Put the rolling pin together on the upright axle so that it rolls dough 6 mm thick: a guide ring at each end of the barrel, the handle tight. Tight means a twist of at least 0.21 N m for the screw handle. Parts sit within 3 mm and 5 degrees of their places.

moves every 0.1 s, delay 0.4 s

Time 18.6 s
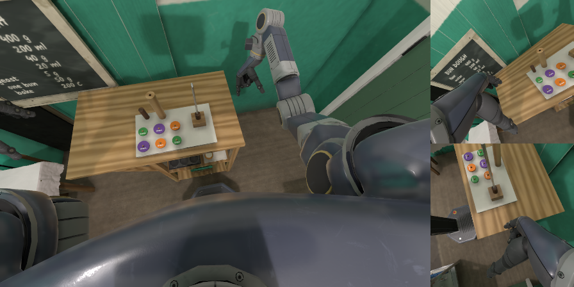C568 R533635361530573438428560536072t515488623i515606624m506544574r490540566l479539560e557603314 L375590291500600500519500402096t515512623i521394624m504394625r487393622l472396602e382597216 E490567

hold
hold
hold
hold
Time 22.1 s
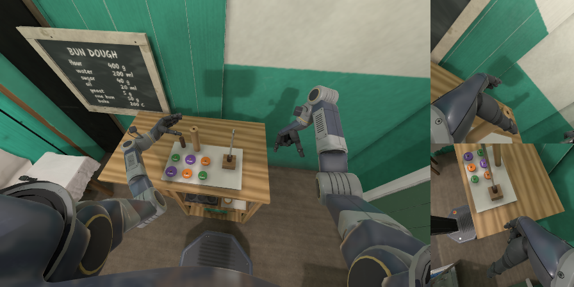C555 R570639339509573432443560557072t515488623i515606624m506544574r490540566l479539560e578607287 L451641378599502514514504401096t515512623i521394624m504394625r487393622l472396602e442629279 E508554

L499499499
hold
hold
hold
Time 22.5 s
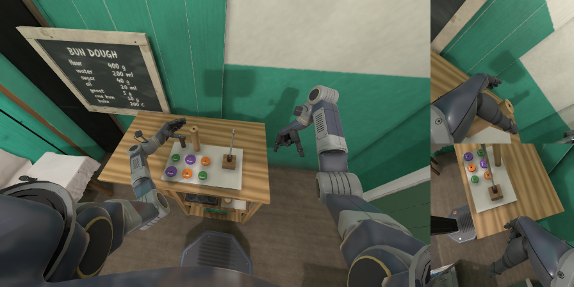C555 R570639339509573432443560557072t515488623i515606624m506544574r490540566l479539560e578607287 L455646377599500514514500401096t515512623i521394624m504394625r487393622l472396602e444630278 E508554

L500498498
hold
hold
hold
R488503496502502501500t500507502i500493502 L500510498t500493501i500507501m500508500r500508500l500505503
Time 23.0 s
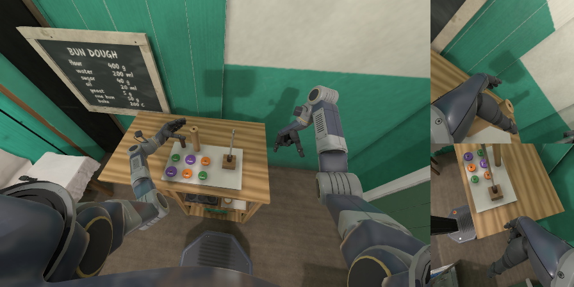C555 R570639339509573432443560557072t515488623i515606624m506544574r490540566l479539560e578607287 L454646377599500514514500401096t515512623i521394624m504394625r487393622l472396602e444630278 E508554

R474506493504504502500t500512501i500489501 L500520498t500489501i500512501m500512500r500512500l500509505
R462509489505505503500t500511501i500489501 L500522499500499499500t500488501i500513501m500512500r500512500l500509504
R454511488506506503500t500511500i500489500 L500518499t500488500i500511500m500512500r500512500l501510504
R451513487507507504500t500503500i500495500 L500510499t500488500i500511500m500512500r500512500l501508503
